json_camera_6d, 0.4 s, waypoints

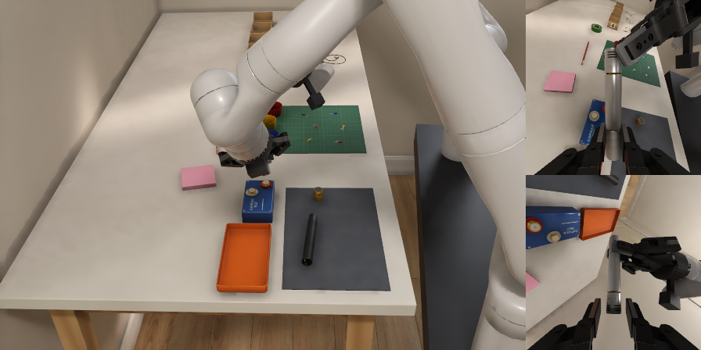R -12 -131 1088, -59 72 -37, 25 -28 -93, 34. L -5 -33 1042, 16 19 97, 95 -29 -10, 19. Camera 730, -4 -82 -58
{"right": {"position": [-0.012, -0.131, 1.088], "rotation": [0.770, 0.638, 0.011, 0.247, -0.282, -0.927], "gripper": 0.034}, "left": {"position": [-0.005, -0.033, 1.042], "rotation": [-0.263, -0.939, 0.223, 0.951, -0.291, -0.102], "gripper": 0.019}}

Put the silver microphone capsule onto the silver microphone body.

{"right": {"position": [0.005, -0.135, 1.081], "rotation": [0.688, 0.659, 0.303, 0.509, -0.141, -0.849], "gripper": 0.034}, "left": {"position": [-0.022, -0.035, 1.035], "rotation": [0.108, -0.967, 0.233, 0.965, 0.046, -0.257], "gripper": 0.000}}
